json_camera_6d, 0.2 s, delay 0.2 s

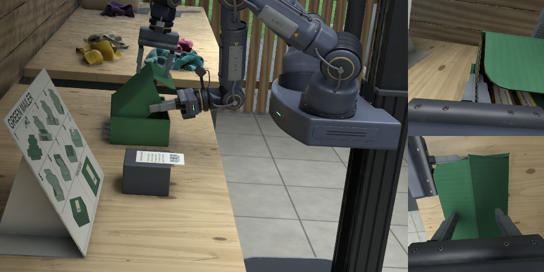R -149 -188 1971, -19 94 29, -98 -15 -15, 71. L -141 -79 1907, -98 17 -9, -14 -35 93, 2. Base. Camera 637, 9 -95 -31
{"right": {"position": [-0.149, -0.188, 1.971], "rotation": [0.097, 0.317, -0.944, -0.977, -0.153, -0.152], "gripper": 0.071}, "left": {"position": [-0.141, -0.079, 1.907], "rotation": [-0.123, -0.924, -0.363, -0.141, -0.346, 0.928], "gripper": 0.002}, "base": [0.000, 0.000, 0.000]}

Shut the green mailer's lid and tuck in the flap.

{"right": {"position": [-0.162, -0.167, 1.977], "rotation": [0.102, 0.311, -0.945, -0.983, -0.115, -0.143], "gripper": 0.045}, "left": {"position": [-0.141, -0.078, 1.907], "rotation": [-0.138, -0.918, -0.372, -0.141, -0.354, 0.925], "gripper": 0.000}, "base": [0.000, 0.000, 0.000]}
